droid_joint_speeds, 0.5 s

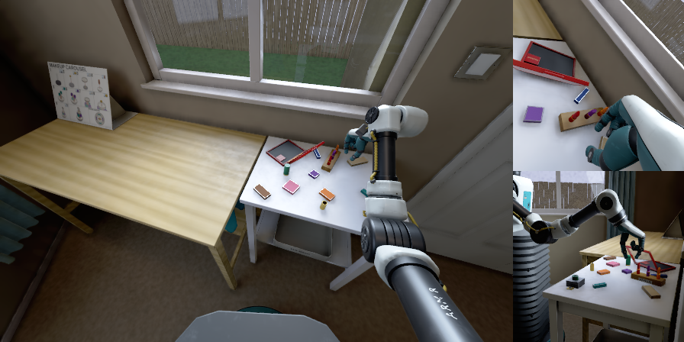R joints 59 16 72 24 -89 -16, 679 -325 108, -2 2 -100, 97 25 -1, 14, tips 15 26 124, 15 66 125, 7 43 74, -10 40 66, -22 39 59. Torso joints 229. Base. Camera 148 0 564, 69 4 -73, 4 -100 -1

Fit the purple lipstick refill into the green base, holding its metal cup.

[0.33, -0.24, -0.78, -0.49, 0.51, 0.33, 0.86, 0.000, 0.000, 0.000, 0.000, 0.000, 0.000, 0.000, 0.000, 0.000, 0.000, 0.000, 0.000, 0.000, 0.000, 0.000, 0.000, 0.000, 0.000, 0.000]
